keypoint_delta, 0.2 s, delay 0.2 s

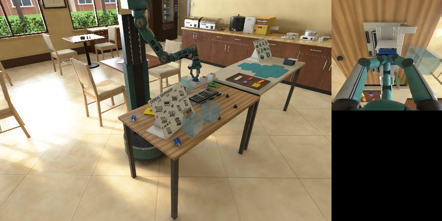R 257 639 1655, 3 100 4, -23 -3 97, 0, tips 0 -7 151, 6 3 152, -9 5 152. Base. Camera 1613, -1 51 86, 100 2 0

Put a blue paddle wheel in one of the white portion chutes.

R500510500501500496499500504t500512493i483490488m519489488 B500500500
